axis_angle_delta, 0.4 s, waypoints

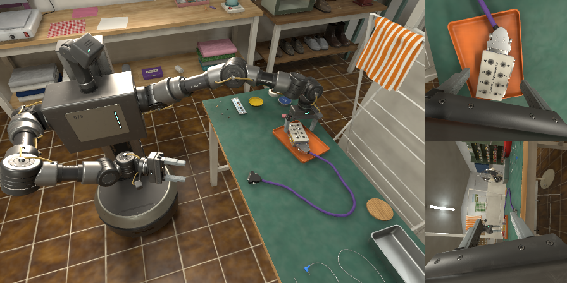R 479 287 129, 43 90 -1, 26 -14 -96, 62. L 362 846 70, 9 -1 -100, -19 -98 0, 110. Camera 1002 245 859, -64 19 -74, 29 96 0

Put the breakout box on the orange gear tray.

left position: -0.2 0.0 5.1; rotation: -0.05 0.97 0.25 0.1
